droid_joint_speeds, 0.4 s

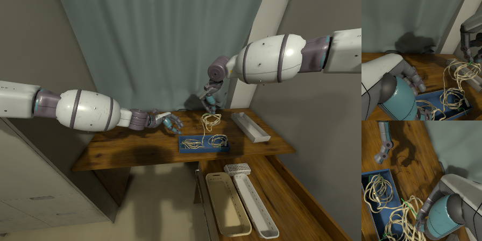R joints 133 35 -122 92 -88 61 -165, 778 -181 384, -13 -40 -91, 79 51 -34, 0, tips 22 50 152, 26 66 154, 9 56 78. L joints 124 42 -130 108 18 -8 143, 719 9 303, -8 -74 -66, -99 11 0, 41, tips 21 -27 153, 30 -88 154, 6 -89 154. Torso joints 520. Base. Head 0 36. Camera 174 0 750, 81 0 -58, 0 -100 0

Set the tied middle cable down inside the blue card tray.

[-0.10, 0.01, -0.01, -0.08, -0.05, -0.07, -0.06, 1.00, 0.000, 0.000, 0.000, 0.000, 0.000, 0.000, 0.000, 0.000, 0.000, 0.13, -0.08, -0.16, 0.02, 0.06, -0.05, -0.03, 0.66, 0.000, 0.000, 0.000, 0.000, 0.000, 0.000, 0.000, 0.000, 0.000, 0.000, 0.000, 0.000, 0.000, 0.00, 0.00]
